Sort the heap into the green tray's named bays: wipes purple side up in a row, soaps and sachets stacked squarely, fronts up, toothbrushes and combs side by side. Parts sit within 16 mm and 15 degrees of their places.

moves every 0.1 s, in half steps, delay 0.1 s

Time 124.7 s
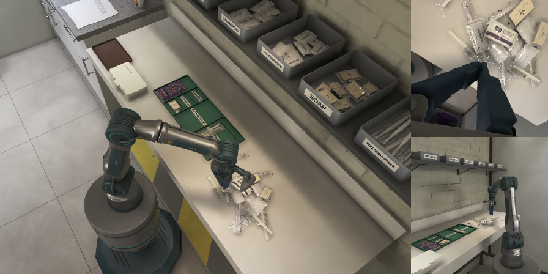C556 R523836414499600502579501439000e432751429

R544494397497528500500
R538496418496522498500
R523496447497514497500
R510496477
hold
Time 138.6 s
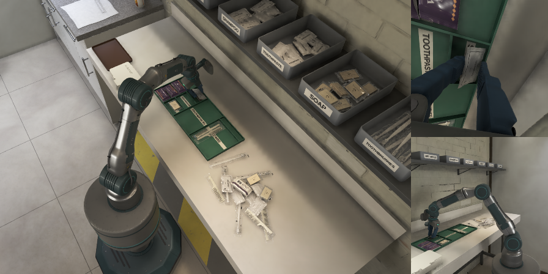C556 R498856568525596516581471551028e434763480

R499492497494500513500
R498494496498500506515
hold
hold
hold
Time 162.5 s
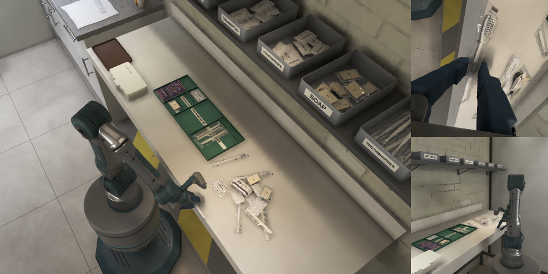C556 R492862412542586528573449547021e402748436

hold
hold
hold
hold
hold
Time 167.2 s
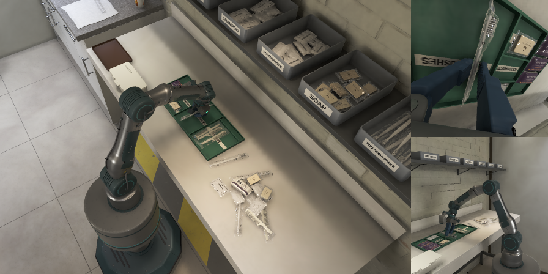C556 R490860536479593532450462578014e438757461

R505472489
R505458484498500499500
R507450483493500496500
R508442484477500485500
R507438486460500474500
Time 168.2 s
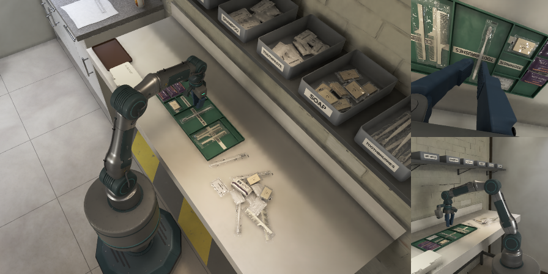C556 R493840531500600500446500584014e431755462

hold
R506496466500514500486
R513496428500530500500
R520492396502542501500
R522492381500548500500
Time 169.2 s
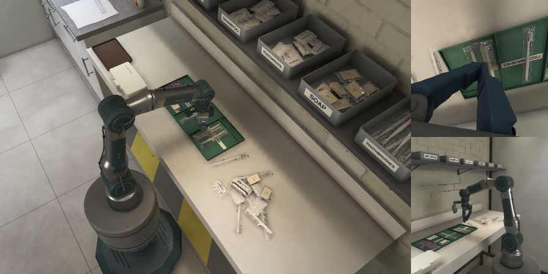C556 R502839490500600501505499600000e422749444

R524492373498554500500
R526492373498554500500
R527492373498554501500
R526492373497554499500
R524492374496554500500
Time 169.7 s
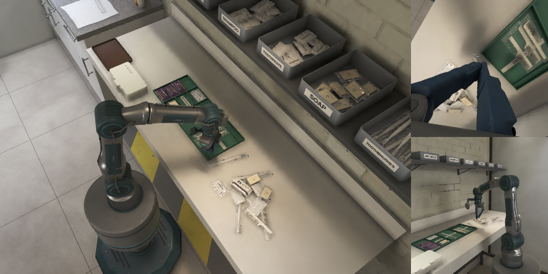C556 R509837457499600502551499586000e419748437

R524492374496554501500
R524492377497552500500
R520492395499544499500
R514494421497532500500
R509496457496518499500
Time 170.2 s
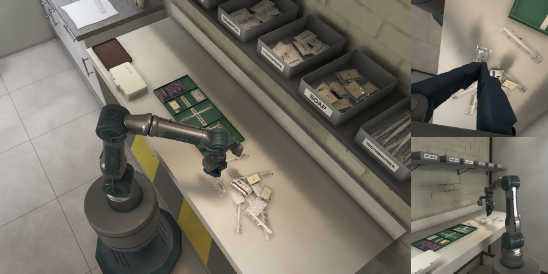C556 R514836427500600502583499556000e421749433

hold
hold
R497498501
R499502502
R508526510501498498500
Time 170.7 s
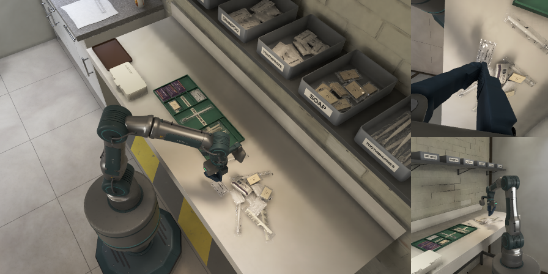C556 R515836424500600500586500551000e423749432

R520552521502496497500
R526572527502494497500
R524576526502494497500
R514566519
R508552510
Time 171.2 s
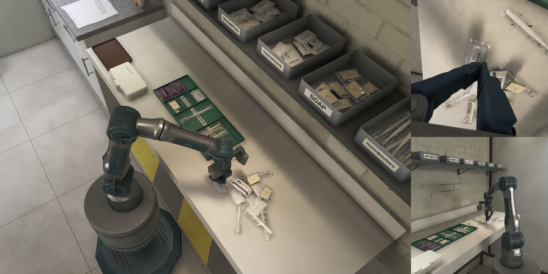C556 R521852429501600502584498555000e430751433

R501544506499500497500
R499542502
R497524501
R498506499501500498500
hold
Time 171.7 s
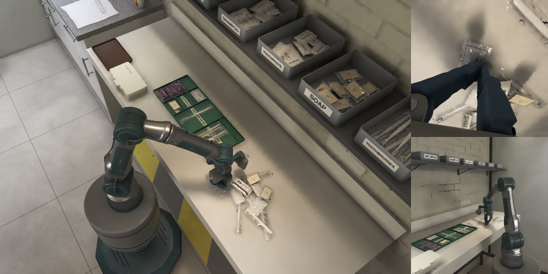C556 R522861430503600501584497555000e435752433

hold
R480500487
R464500471
R454500465
R455500466
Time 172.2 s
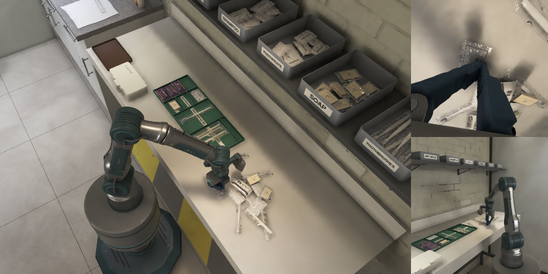C556 R518861427504600502584496555000e433751432

R468500476
hold
hold
hold
R484500473498500503540
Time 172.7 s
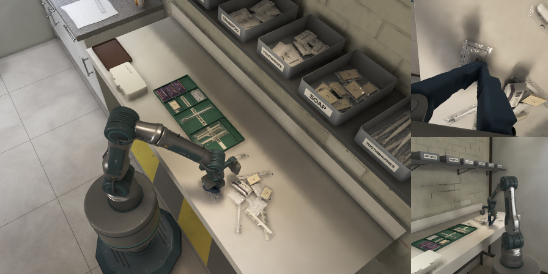C556 R514861423504600503583495555000e429750431

R477500451499500502540
R472500434499502502540
R472500431497502501540
R475500436496500502540
R478500445496500502522
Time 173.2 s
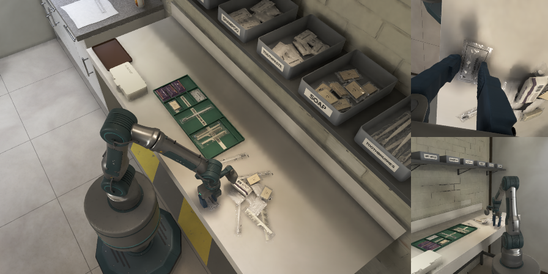C556 R510861411504600503584495554051e426750429

R487500465
hold
hold
R494500494
R493500493501500498500
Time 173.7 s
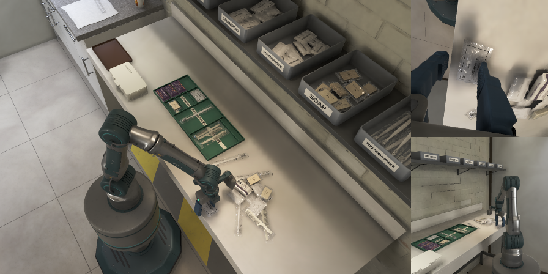C556 R508861406503600502584496554060e426750428

R486500488510500485500
R478500483521500468500
R468500479526500457500
R467500481530500450500
R472502484532500447500
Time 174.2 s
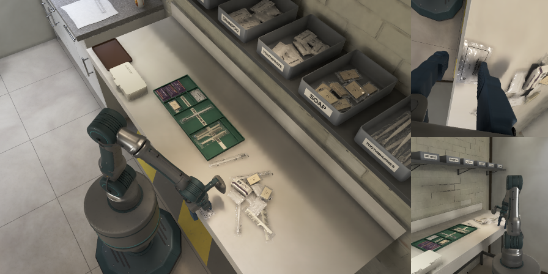C556 R504861403527595518579468552060e417748429

R477502485536500445500
R482502488540500440500
R484502487539500437500
R489502488533502443500
R492502490526502457460
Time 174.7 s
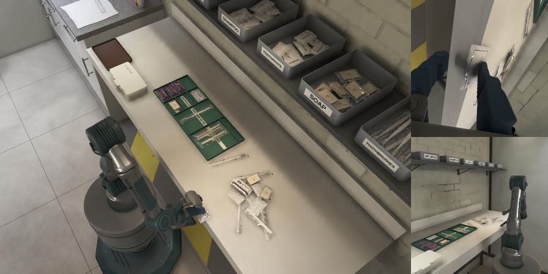C556 R499861400568558545548418531060e417749420

R493502496514500475460
R496502500504500491460
R498502503500500500460
R499502502499500502473
R499502502
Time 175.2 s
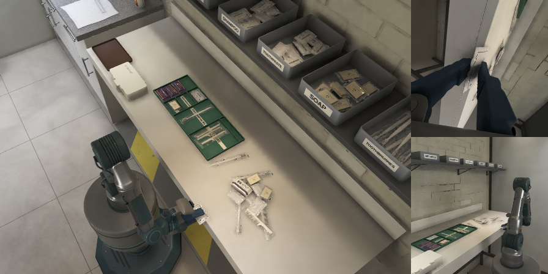C556 R498861399577541549535409522011e422752408

hold
hold
hold
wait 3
R505470510490498515500
R512438522481498530500
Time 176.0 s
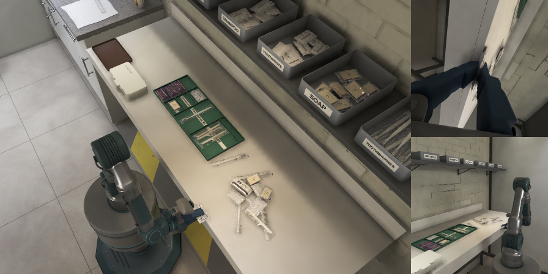C556 R498861399577541549535409522002e422752408

R517424544473498542500
R519432558468500549500
R518448579471502541500
R508466604481502526500
R497486622490502515500
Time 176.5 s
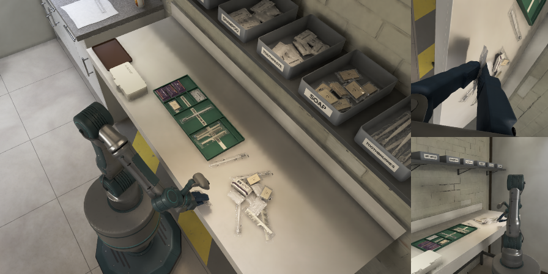C556 R503847411555575536563434541002e403748436

R493496629496500509500
R490500629
R489500628501500506500
R488500630500500507500
R490500631500498507500
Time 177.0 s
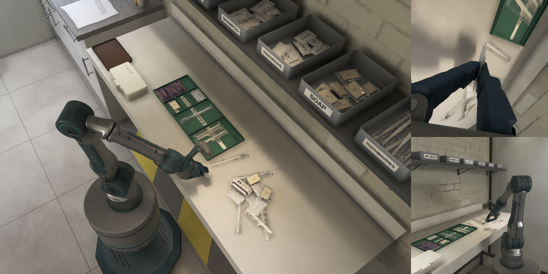C556 R502845443549582530569443545001e387749437

R491502629500498507500
R489504628500498507500
R489504628500500507500
R489504628500500507500
R489504628499500509500
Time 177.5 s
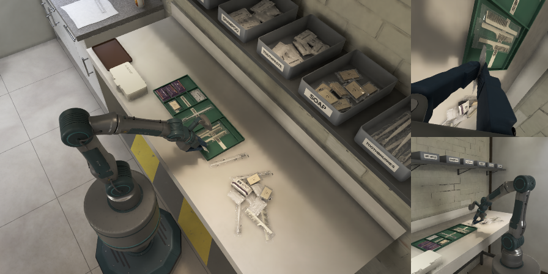C556 R501845476545585527571448547001e392749429

R489504628497498508500
R490504627497498508500
R490504627499500509500
R491504625499500509500
R491504625497500508500
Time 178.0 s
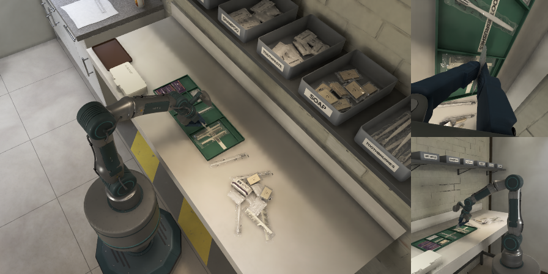C556 R499845510540588524574453548001e409748437

R491506625497500508500
R491506625497500508500
R492504623497498508500
R492504623497498508500
R493508614498500506500
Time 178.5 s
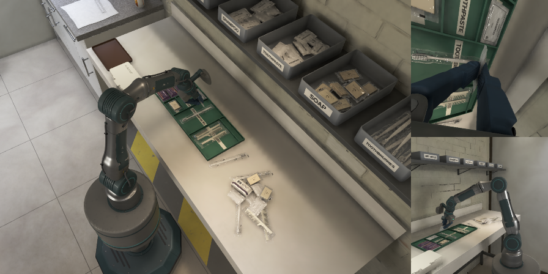C556 R498845544535591522576459550001e422752457

R494512601498500506500
R495522571
R499540535
R499542509
R499532497
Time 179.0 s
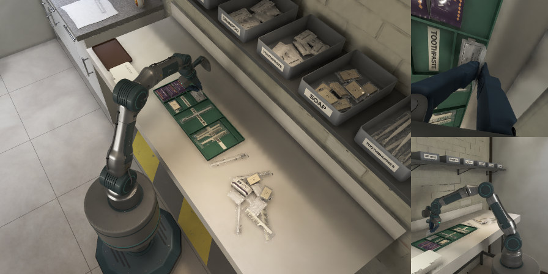C556 R496851567532593520578463550001e430760475

R499518497
R500506496500500500500
hold
hold
hold
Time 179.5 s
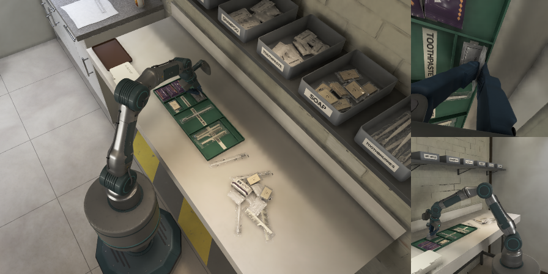C556 R496856567532593520578463550001e431760477

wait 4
R500496496500500500503
hold
R499496497
hold
R498498499500500500508
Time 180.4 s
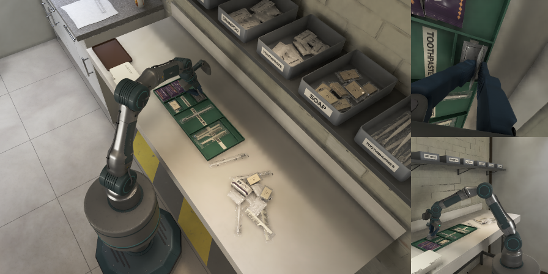C556 R497855566532593520578463550008e431760477

R499498497
R499498497499500502512
R500496496495500508500
R499496497492500516500
R499496497489500521500
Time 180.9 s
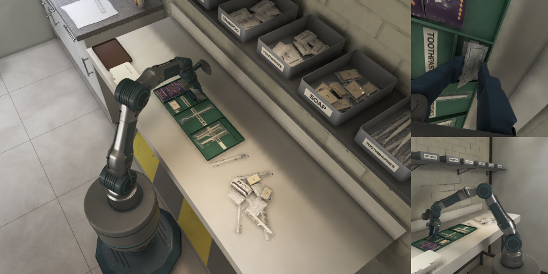C556 R497855566529594518579465551028e432761477

R499496497490500520500
R499496497492500512500
R498496496498500503515
hold
hold
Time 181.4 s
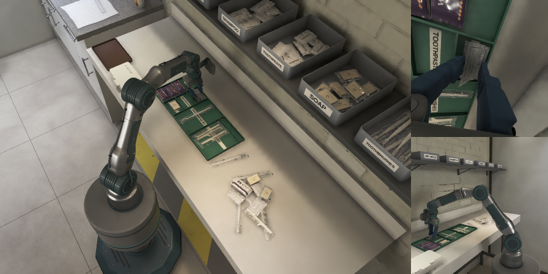C556 R497855566517598511582479553028e436765481

R501498498
hold
hold
R499498497500500500512
hold
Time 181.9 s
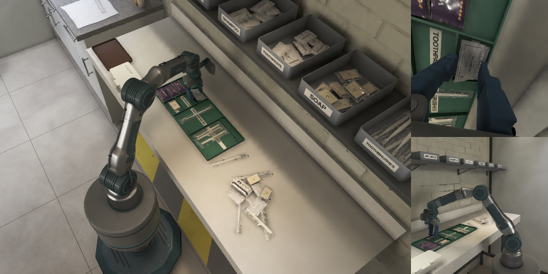C556 R497855566518598511582479553043e436764481

hold
hold
R499492497499500502500
R498476496495500508500
R496460495490500515500
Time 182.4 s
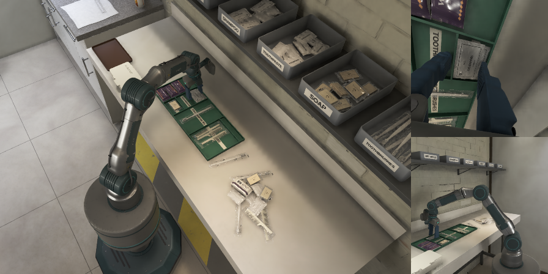C556 R497855566517598511582480553055e436765482

R489448491489500517500
R482444488489500517500
R477448485490500515500
R478460486491500513500
R488476490
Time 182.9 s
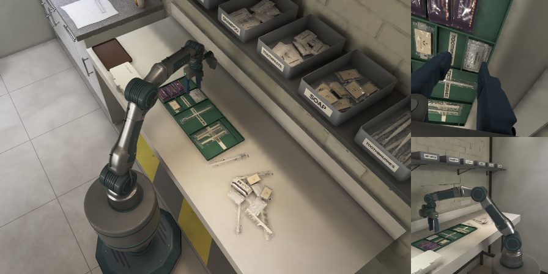C556 R493843565504600502584496554055e439767484

hold
hold
hold
R507496467502500501460
R516494432502498501460
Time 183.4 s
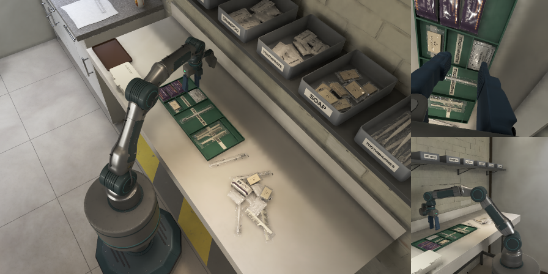C556 R492841564500600500584500554055e439767484

R525492399500498500460
R529494387
R529494380500500500464
R529494377
R529492377498500499500
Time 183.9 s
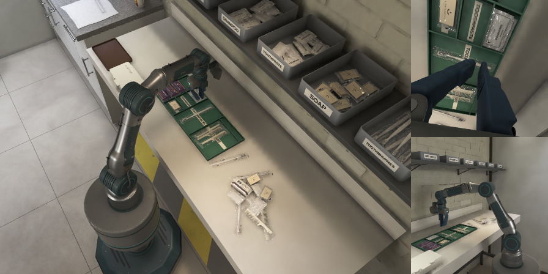C556 R498840540500600501584500555001e436758468

R530494378
R530494378497498501500
R530494379
R531492379498498499500
R530494378
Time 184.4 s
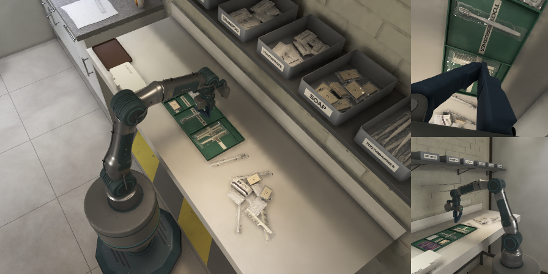C556 R506839508499600501583500556000e431753453

R530494378
R531494381
R531494381497498501500
R529494379
R530494380
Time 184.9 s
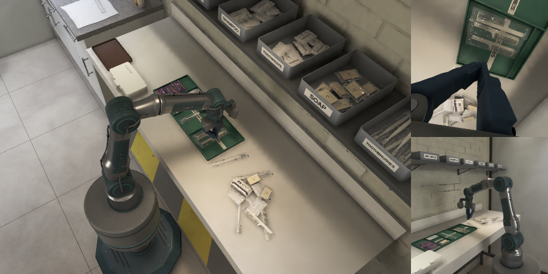C556 R514838477499600501582500557000e428750443

R529494379497500498500
R530492380497498498500
R530492380
R531494380
R530494379
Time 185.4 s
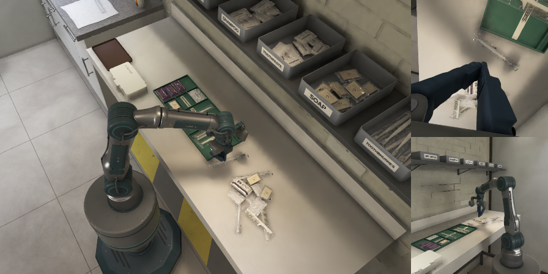C556 R522837446500600501582500558000e429750436

R529494380
R528494385497498500500
R525496403
R518494427
R509494460497500498500
